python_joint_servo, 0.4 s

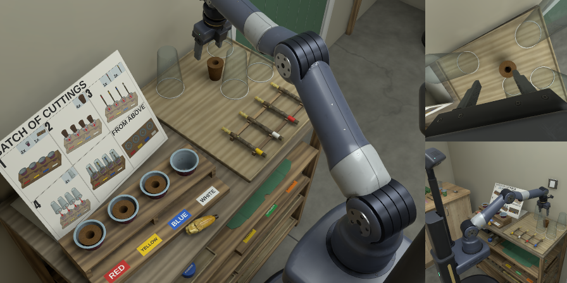R joints 14 65 27 3 77 -11, 738 -157 146, 19 0 -98, -5 -100 -1, 73. Torso joints 492. Base. Camera -55 625 1139, 43 -44 -79, -71 -71 1
arm.servo_j([0.242, 1.139, 0.464, 0.045, 1.350, -0.192])
arm.gripper.move(0.073)
torso.move(0.492)
base.move(0.000, 0.000, 0.000)

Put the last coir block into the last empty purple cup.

arm.servo_j([0.294, 1.175, 0.441, 0.060, 1.328, -0.293])
